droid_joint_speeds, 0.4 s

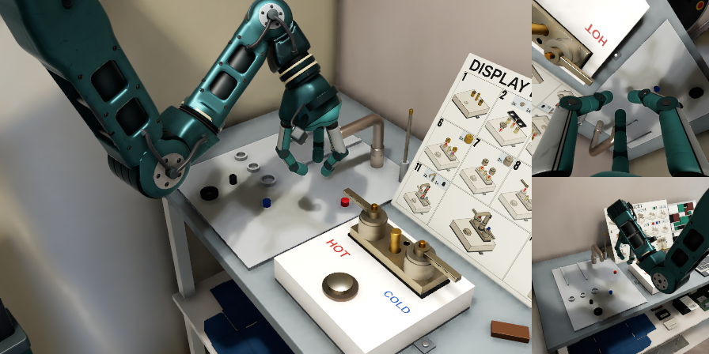R joints -3 11 114 -45 -111 -112, 440 -57 138, 9 -2 -100, -8 100 -3, 27, tips 0 -22 152, 19 11 152, -19 11 153. Torso joints 802. Base. Camera -131 -602 693, 52 61 -59, 74 -67 -4

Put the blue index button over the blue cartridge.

[-0.56, -0.15, -0.23, 0.03, -0.02, 0.60, 0.81, 0.000, 0.000, 0.000, 0.000, 0.000, 0.000, 0.000, 0.000, 0.000, 0.000, 0.000, 0.000, 0.000]
